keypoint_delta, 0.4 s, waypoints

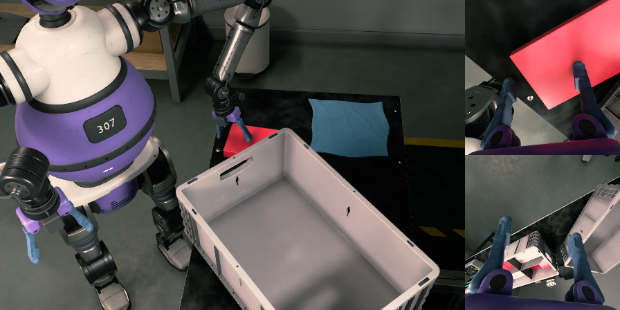R -387 900 564, 0 100 0, 80 0 61, 100. L -65 1365 1252, 21 97 -9, 89 -23 -40, 100. Camera 1396, -4 76 65, 100 5 0

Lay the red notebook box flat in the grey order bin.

R500500500 L455502485478503471501498514
